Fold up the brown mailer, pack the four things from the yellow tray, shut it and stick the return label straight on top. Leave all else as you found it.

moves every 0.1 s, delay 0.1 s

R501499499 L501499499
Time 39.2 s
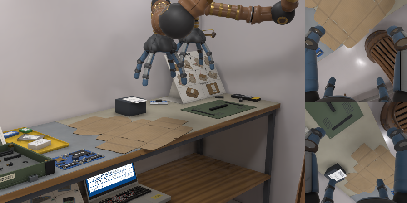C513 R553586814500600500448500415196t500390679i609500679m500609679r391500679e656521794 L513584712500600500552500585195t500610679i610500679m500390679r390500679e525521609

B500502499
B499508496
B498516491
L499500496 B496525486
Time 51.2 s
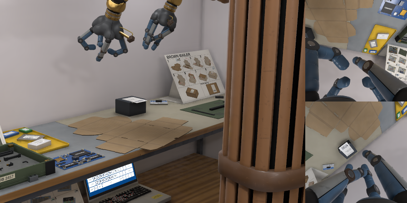C513 R505561798458590508424460551000t500527660i533505689m499536690r468504690e595491706 L452564712468590529519537409014t500500679i534500632m500466632r465500632e430482599

R501500498t500499501 L500500499
R501502498t500500499m500497499e495496503 L500503499e503506503
R501506497t500500499e496501503 L500508499e503511503
R501511498t500501499e494506502 L501512498e502514503
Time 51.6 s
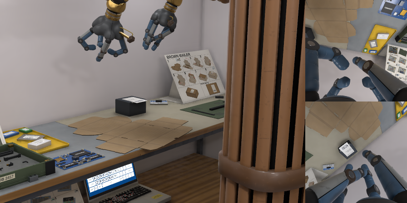C513 R505561798458590508424460551000t500527661i533505689m499535690r468504690e596492707 L452565712468590529519537409014t500500679i534500632m500466632r465500632e430483599

R500515498m500499500e492510501 L501515499e502516503
R500519498m500499500e492514501 L500519499e502521503
R500522498e491517500 L500522499e503524503
R501525498t500501499m500498500e491518500 L500526498e503526502
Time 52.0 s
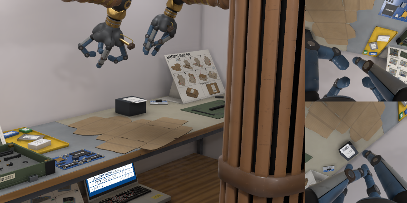C513 R505569798458590508424460552000t500527660i533505689m499536690r468504690e596499707 L452572713468590529519537409014t500500679i534500632m500466632r465500632e430490599

R501526497e491517500 L500527498e504526502
R501523497t500502499m500497500e492516501 L500523498e503523503
R500519498m500495499e492516501 L501520499e502521503
R501520498t500501499m500495499e492516501 L501521499e503523503
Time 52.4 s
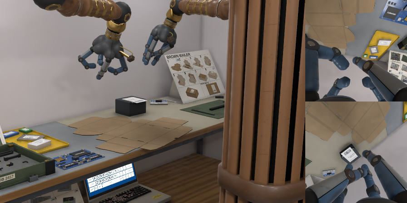C513 R505581798458590508424460551000t500527661i533505689m499537691r468504690e596511707 L452585712468590529519537409014t500500679i534500632m500466632r465500632e430503599

R501521497t500502498m500497499e492516501 L500522499e503523503
R501521498m500496499e492516501 L500521499e503522503
R500521498t500500499e492516501 L501521499e502523503
R500521498t500500499e492516501 L501521498e502523503
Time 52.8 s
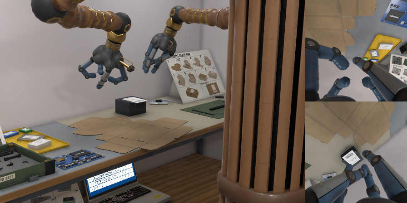C513 R505590798458590508424460551000t500528660i533505689m499536690r468504690e596519707 L452594712468590529519537409014t500500679i534500632m500466632r465500632e430511599

R501521498m500497499e492516501 L500521498e502523502
R501519498m500497499e493516501 L500520499e502522503
R501519498e493517501 L500520499e502522503
R501521498m500499500e492517501 L500522499e503523503
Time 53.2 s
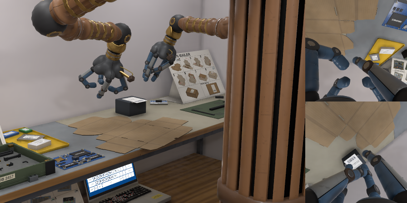C513 R505600798458590508424460551000t500527660i533505689m499535690r468504690e596529707 L452603712468590529519537409014t500500679i534500632m500466632r465500632e430521599

R500522498e492517501 L500522499e503524503
R500521498t500502499e493517501 L501521499e502523503
R501521498e493517501 L501521498e502523502
R501521498m500497499e493517501 L500522498e502523502
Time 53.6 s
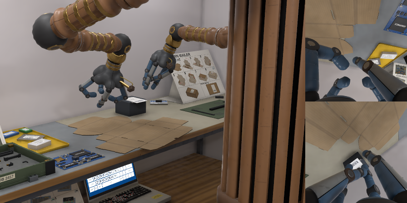C513 R505610798458590508424460551000t500527660i533505689m499536690r468504690e596538707 L452613713468590529519537409014t500500679i534500632m500466632r465500632e430531599

R501521498e493517501 L500522499e502523503
R501521498m500497500e493517500 L500522499e503523503
R501521498m500498500e493517500 L500521499e502523502
R500520498e493517501 L500520499e502522502
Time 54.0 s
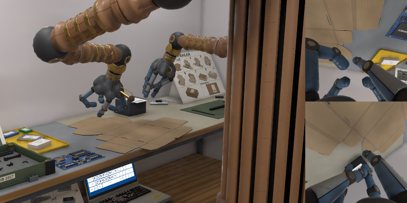C513 R505620798458590508424460551000t500528660i533505689m499536690r468504690e596548707 L452623712468590529519537409014t500500679i534500632m500466632r465500632e430541599

R500519498t500501499m500496499e493517501 L501519499e502522503
R501517498m500496499e494517501 L501517499e501521503
R501513498e495515501 L500514499e501518503
R501509498t500500499e495508501 L500510498e501513502
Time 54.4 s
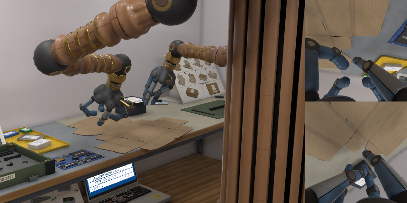C513 R505630798458590508424460552000t500528661i533505689m499536690r468504690e596560707 L452633712468590530519537409014t500500679i534500632m500466632r465500632e430552599

R500504498e493500501 L500506498
Rt500499501
Rt500501500
Rt500501499
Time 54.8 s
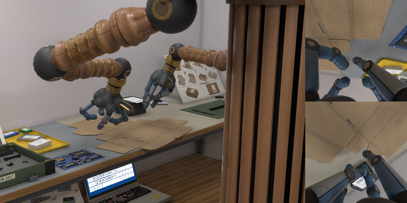C513 R505632798458590508424460551000t500526661i533505689m499535690r468504690e596562707 L452635712468590530519537409014t500500679i534500632m500466632r465500632e430553599

Rt500499501
Rt500500499
R501504499t500501500 L501504499
R501517500 L501517500
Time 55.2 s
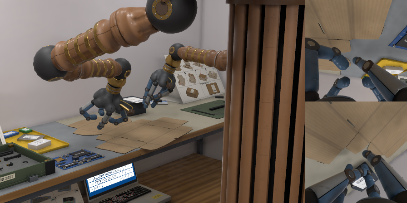C513 R505632798458590508424460552000t500526661i533505689m499535690r468504690e596562707 L452635712468590529519537409014t500500679i534500632m500466632r465500632e430553599

R502527500 L501527500
R502526499t500502497 L502526500
R501520498t500501499 L502519499e507508504
R502514497t500502498 L501513498
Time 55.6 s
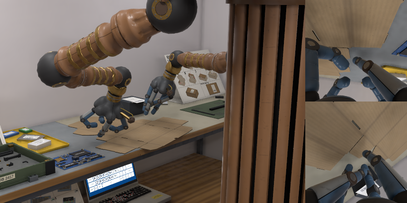C513 R505641799458590507424460551000t500527661i533505689m499536690r468504690e591561706 L453645713468590529519536409014t500500679i534500632m500466632r465500632e433559599

R503509496t500500499 L502509497
R503506496t500501498 L503506497
R504503496t500500499r499499500 L503504497
R507502493t500501499 L506502496
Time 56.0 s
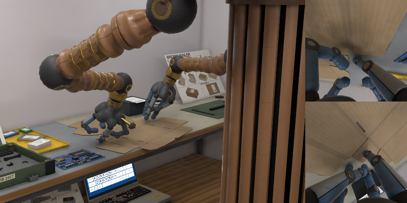C513 R506646799458590508424460551000t500527661i533505689m499536690r469505689e590562705 L453650712468590529519537409014t500499678i534500632m500466632r465500632e434560599

R512502491500501501500 L509501495t500502501
R519501487500503501500t500502499r498495500 L511500494500502500500t500504502
R524501483499504500500r497494501 L512500493500504500500
R526501482499504500500r497493501 L513500492500504500500t500505503
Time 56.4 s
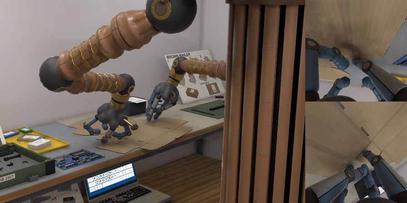C513 R510647796457590510426459553000t500527661i533505689m499535690r470507689e599570703 L456650711468590530518537409012t500497677i534500632m500466632r465500632e434562598

R526501482499504500500t500500499r497493501 L513500492500504500500t500505503e500499500
R525502482499504500500t500501499r497493501 L512501493500505500500t500505503
R525502483499505500500t500501499r497493501e523518487 L512501494499505500500t500506503
R525502483499505499500 L512501493499505500500
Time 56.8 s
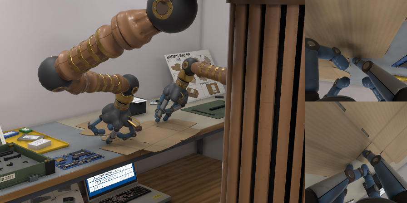C513 R521646789458590513429458557000t500527661i533505689m499535690r469506689e613582696 L462650708470590533512537408013t500498678i534500632m500466632r465500632e433561597

R526502483498504499500t500500501r497493501 L513501493500505499500
R525502483498504500500r497492501 L512501493500505499500t500506503
R524502484498504500500t500500499r496492501 L512501493500504500500t500507504
R518503486t500503497 L512501492
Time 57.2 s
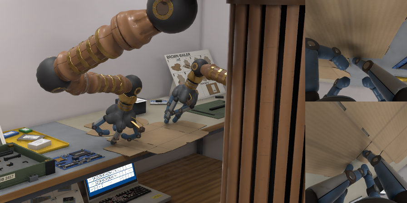C513 R532646783459590516433458562000t500526662i533505689m499535690r469505690e623591688 L467650706472590534505537407013t500499678i534500632m500466632r465500632e432562595

R510498488t500502498r495492501 L506499495
R499485489t500501500 L491491510499501499500t500507503e498490507
R494476485t500501499r497494500 L475486524500502498500t500508503e496483509
R497479469t500502498r501502500 L466489531502505494500t500501500e494486503
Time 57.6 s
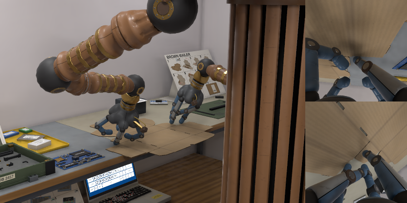C513 R536644778459590516434459563000t500527661i533505689m499535690r465498690e627595683 L468648706473590535503537407018t500503681i534500632m500466632r465500632e432561596

R505488450r503506499 L465496531503509491500t500495498e494492497
R511493437t500501499e511530456 L464498532504510490500t500494497e496495499
R514495431500500499500e508531449 L463500533505510489500e501496504
R515498433499500498500t500500499r500501500 L462502535505510489500t500498499
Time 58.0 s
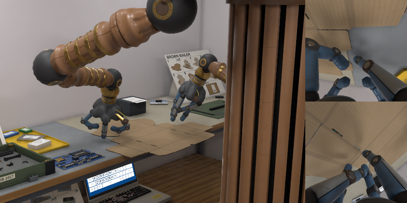C513 R538638759459590516435459563000t500527661i533505689m499536690r468502690e631604670 L454646721487591540497540408016t500502680i534500632m500466632r465500632e430556597

R514501437499500495500 L466503532505509491500
R513504441499499490500t500504496 L481502518503505495500
R513507444499499487500t500503497 L494500504502501498500
R513509447499499486500
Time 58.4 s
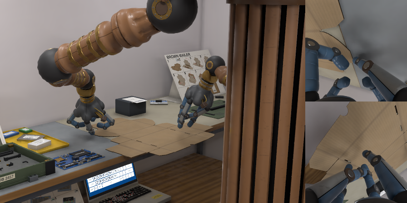C513 R544638732465592517432463563000t500527661i533505689m499535690r468503690e628616645 L441648733504590544492544411015t500500679i534500632m500466632r465500632e432556601

R513511451499499487500t500502498e482510463
R508508470499499491500e489504480
R503503489
Rm500498499
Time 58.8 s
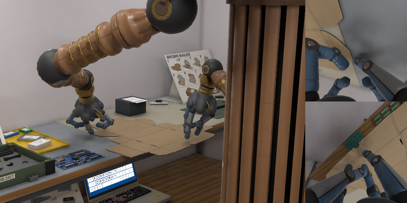C513 R550641713480597517426474562000t500527660i533505689m499535690r468503690e619621627 L440647733504589546493546411015t500500679i534500632m500466632r465500632e432556600

hold
hold
Rm500501500
Rm500498500 L501498499
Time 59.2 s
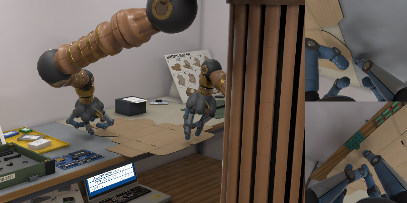C513 R550642713481597516426475562000t500528660i533505689m499535690r468503690e620621628 L441648733504589545493546411015t500500679i534500632m500466632r465500632e432556600

R502500499
hold
Rt500502498m500498500
Rt500503498
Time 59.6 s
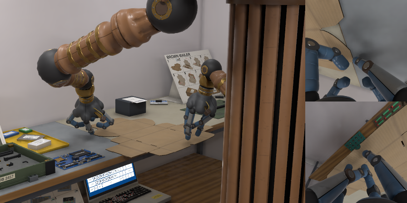C513 R550642713481597516426475562000t500528660i533505689m499536690r468503690e620621628 L441647733504589546493546411015t500500679i534500632m500466632r465500632e432556600

Rm500497500 L501499499
R500507497m500496499
R497521495500501500500t500501499
R496526495
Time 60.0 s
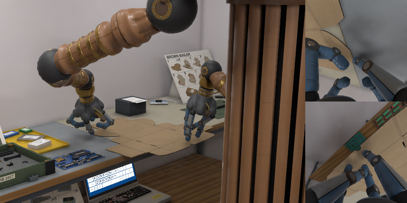C513 R549646712481597516426475563000t500528660i533505689m499537690r468503690e617621623 L441647733504589546493546411015t500500679i534500632m500466632r465500632e432556600

R498518497500501500500m500497499
R500509498t500500499
Rm500499500
L503501505505502499500
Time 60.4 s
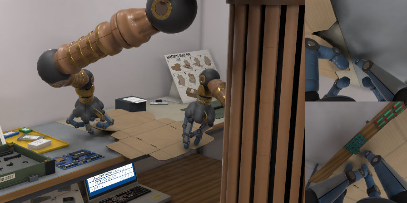C513 R549651712481597516427476563000t500528660i533505689m499536690r468504690e614622619 L441647733504589546493546411015t500500679i534500632m500466632r465500632e432556600

Rt500498502 L505504515515506498500
R501500499t500497503m500498499 L506505520522509497500e507527486
Rt500498502m500496499 L508504521524509496500
R499492500t500499501m500497500 L507501515520506497500
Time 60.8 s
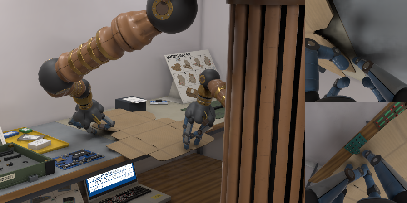C513 R549651712481597516427475563000t500525662i533505689m499535690r468504689e613622618 L443649741512576563486565425015t500500679i534500632m500466632r465500632e434563597

R497478502t500500501m500498500 L503501506
R494475505502497503500m500497500
R490484509504490509500t500501499
R484494513506485515500t500505496 L502499499501500500500
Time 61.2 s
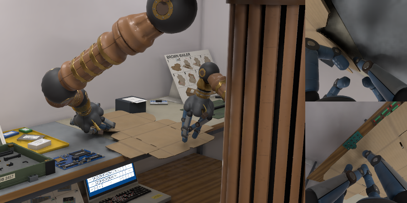C513 R546644713478596517425472560000t500525663i533505689m499535690r468503690e618621626 L444649744516567572485574434015t500500679i534500632m500466632r465500632e436570594

R477498519508481518500m500498500
R472500523509479519500t500503497m500499500e511499509
R471502526510479520500t500503497m500499500e518497519 L501499499
R474503525509480520500t500504496
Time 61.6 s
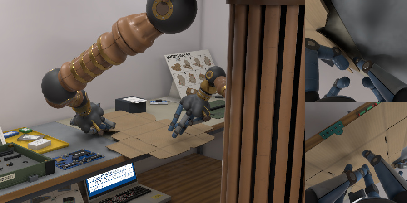C513 R532643723446583516422444529000t500526662i533505689m499539691r468503690e622620629 L444649744516567573485574435015t500500679i534500632m500466632r465500632e437570593

R480503520508482519500t500502498m500496499
R487504517507487516500m500497499
R493508516504493511500t500501499m500498499
R497513515502497507500t500504496m500498499
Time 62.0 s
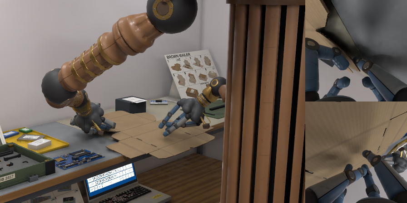C513 R524645732427568509432427509000t500526662i533505689m499537691r468503690e628618637 L444649744516567573485574435015t500500679i534500632m500466632r465500632e436570593

R501518515501498505500t500505496m500495499
R503516511501499504500m500496499 L503491500501504499500
Rt500502499i498499500 L507478503502511499500
R501505502i497495500m500496499 L510466502503514499500t500500499
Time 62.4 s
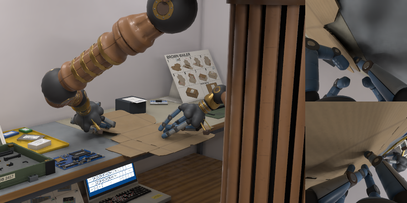C513 R525650736423564508437423506000t500528661i535511689m499536690r473510688e630617640 L445647744520566572483575436015t500501679i534500632m500466632r465500632e436570593

Rt500502498m500497500r493494502 L513460498502513499500e492487501
Ri496493500m500498500r492493502 L514459493501511500500t500499499e488484498
R500504499t500502498i496492500m500496499r491492503 L515459489500510500500e487485495
Rt500502498i497491500m500496499r492491503 L518463485500510499500t500498499e488488493
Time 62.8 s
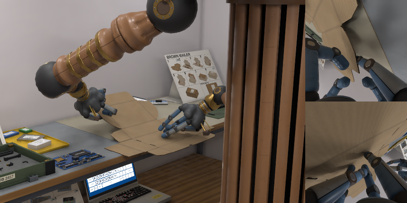C513 R525650736423563509437422506000t500528661i533511690m499537691r473510688e630618640 L452628742534564568471577443018t500503680i534500632m500466632r465500632e431563591

Ri499490500m500496499r491490503 L520465482500511499500t500498499
Ri500490500r490489503 L522469480500510500500
Ri500489500r491488502 L524471479500509500500
Ri499488500r491487502 L527476477499508499500t500497499
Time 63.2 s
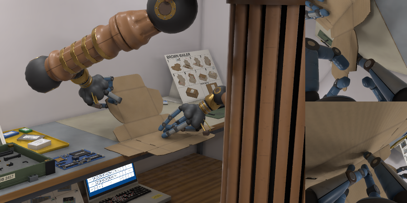C513 R524650736423563509437422506000t500528661i532510689m499536690r472509689e630618640 L460616735542564564463577447018t500504680i534500632m500466632r465500632e427560587

Ri499487500r492487502 L529480475499507499500e491494487
Ri499486500m500497499r488486502 L531485474t500496498e491495485
Rt500501498i499486500r487485502 L532488473500502499500t500494497e493498483
Ri499485500m500498499r486484502 L533493472e495501483
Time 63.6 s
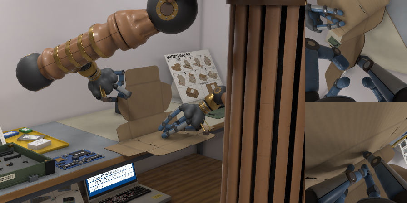C513 R524649736423563509438422506000t500528661i532509689m499536690r472507688e630618640 L473608724547564560460577450016t500502679i534500632m500466632r465500632e422557580

Rt500500499m500499500r488484502 L533498472t500496498e496503484
Ri500485500m500499500r491484502 L533502472
Rt500501499i500485500m500501500r491483502 L533506472
Ri500484500m500499500 L532510473
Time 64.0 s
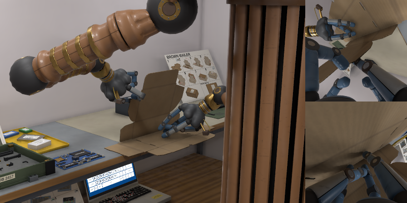C513 R524649736422562509438422506000t500527661i531507689m499536690r470506688e630618640 L487608711547564560460577450012t500498677i534500632m500466632r465500632e420558571

Rt500502499m500498500r491482502 L531514474t500501500e504512488
Rt500502499i501484500 L524513481t500501501
Ri501484500r490482502 L512506491t500502501
Rt500501499i501484500m500496499r489481502
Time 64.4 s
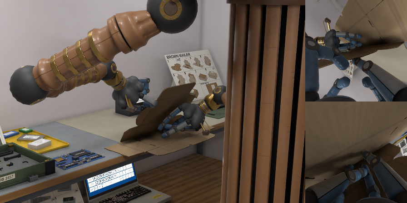C513 R524649736422562509438422506000t500527661i531507689m499537690r470505689e630618640 L498613702548564560460577450013t500498678i534500632m500466632r465500632e422564565

Rt500501499 L501500500t500502501
Ri502483500m500496499r488481502
Rr487480502 L490501496
L471502489t500502501
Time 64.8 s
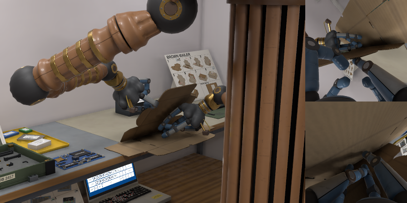C513 R524649736422562509438422506000t500527661i531506689m499535690r470505689e630618640 L496613701548564560460577450014t500499678i534500632m500466632r465500632e421564563

Rr486480502 L463504483t500502501
L469506481e494495475
R502507501498500493500r486480502 L485509482497497501500
R500506502497501486500r486480502 L501511483493491503500t500499500
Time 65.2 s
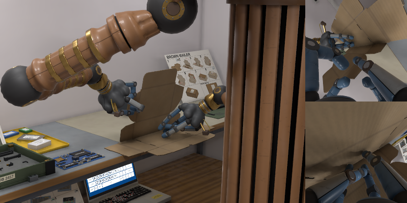C513 R524649736423563509438422506000t500527661i531506689m499535690r470505689e630618640 L483615694547564560460577450016t500501679i534500632m500466632r465500632e419562554

R499505503497501482500r486479502 L517515481491487505500
R499506504497502482500i502484501 L529519478491485505500
R499507504498502483500t500501499m500498500r485479502 L537521475490484505500
R498507503498502482500i501484500r483479502 L543525472489482506500
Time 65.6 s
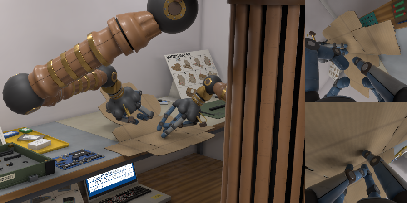C513 R523648737437577507423437509000t500527661i532505690m499535690r470504689e632614651 L491623685532574559468567433015t500500679i534500632m500466632r465500632e422567550

R497508503497502480500i504484500m500497499r483479502e496480543 L548529472488480507500t500501500
R497509503497502479500t500501499i503485500e491477546 L551531478489479505500
R497510504497502479500i502486500r483480502 L550532487491480503500
R497511503497501479500i500486500m500498500r482481502 L551533499492480502500
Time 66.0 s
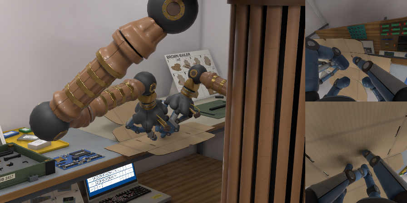C513 R521646737461592505409461512000t500527661i534503690m499535690r470502689e629603672 L513638673509585552489553416015t500501679i534500632m500466632r465500632e442592557

R497512502498501479500 L551533508492480502500t500499500
R497513502498501479500i501488500m500498500 L542534514494482502500
R498514502498501480500i498489499m500496499r482485502 L529534518496485501500
R500515501499501486500i498490499 L516529520498488500500t500500499
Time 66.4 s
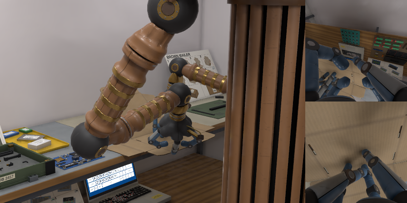C513 R519646738484599502402484513000t500527661i534502691m499536691r469498689e621595684 L528651678496589545509545411015t500500679i534500632m500466632r465500632e462604568

Ri499491499r484487502 L509521522499492500500t500502500e524507516
Ri500493499r486488502 L500510526500496501500t500501500e511500519
Ri499493499r487489502 L493500528e502495519
Ri498494499m500498499r487490502 L493488520503500500500e497495512
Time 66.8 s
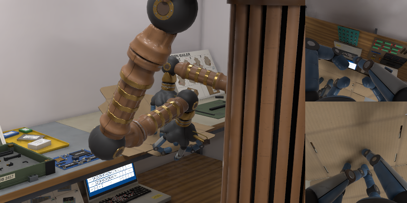C513 R518646738491600501401491513000t500527661i534501690m499535690r468497689e615591688 L530659688491590542519543412016t500501679i534500632m500466632r465500632e473608576

Rt500500499i497495499r487491502 L497478510505500501500e494496503
R506515500i497496499 L498474504508503501500e490497496
Rt500501499m500501500r487493502 L497473504509507501500t500497498e484495492
Rt500502499i498496500m500502501r487493502 L493474506510511501500t500495497e477491490
